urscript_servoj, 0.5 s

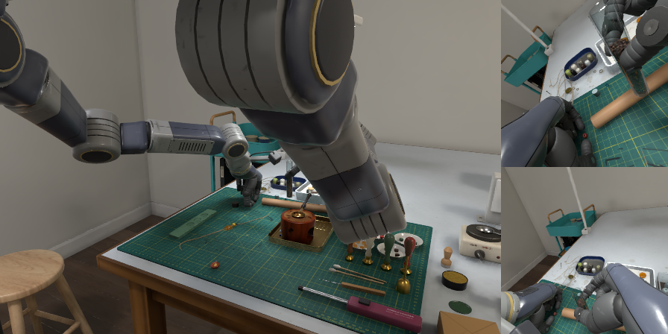R joints 8 51 -32 45 68 -49 7, 682 9 110, -10 73 -67, 99 14 0, 3, tips 15 35 124, 16 61 125, 7 45 63, -10 44 56, -22 42 51. L joints 14 57 -72 49 25 -55 54, 676 119 0, -1 0 -100, -99 -17 1, 8, tips 18 -31 106, 18 -64 108, 6 -43 74, -10 -40 66, -22 -39 60. Torso joints 535. Camera -166 -333 401, 84 46 -29, 48 -88 0
servoj([0.1312, 0.8962, -0.5560, 0.7800, 1.1840, -0.8589, 0.1192]) # right
rq_move(247) # right
set_thumb([0.015, 0.035, 0.124]) # right
set_index([0.016, 0.061, 0.125]) # right
set_middle([0.007, 0.045, 0.063]) # right
set_ring([-0.010, 0.044, 0.056]) # right
set_little([-0.022, 0.042, 0.051]) # right
servoj([0.2430, 0.9958, -1.2547, 0.8486, 0.4299, -0.9646, 0.9353]) # left
rq_move(234) # left
set_thumb([0.018, -0.031, 0.106]) # left
set_index([0.018, -0.064, 0.108]) # left
set_middle([0.006, -0.043, 0.074]) # left
set_ring([-0.010, -0.040, 0.066]) # left
set_little([-0.022, -0.039, 0.060]) # left
set_torso([0.535])

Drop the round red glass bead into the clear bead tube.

servoj([0.1309, 0.8967, -0.5558, 0.7788, 1.1846, -0.8589, 0.1185]) # right
rq_move(255) # right
set_thumb([0.016, 0.045, 0.121]) # right
set_index([0.017, 0.051, 0.122]) # right
set_ring([-0.010, 0.043, 0.056]) # right
set_little([-0.021, 0.041, 0.051]) # right
servoj([0.2405, 0.9937, -1.2548, 0.8425, 0.4275, -0.9590, 0.9370]) # left
rq_move(245) # left
set_thumb([0.018, -0.035, 0.106]) # left
set_index([0.019, -0.059, 0.108]) # left
set_middle([0.006, -0.044, 0.074]) # left
set_little([-0.021, -0.039, 0.059]) # left
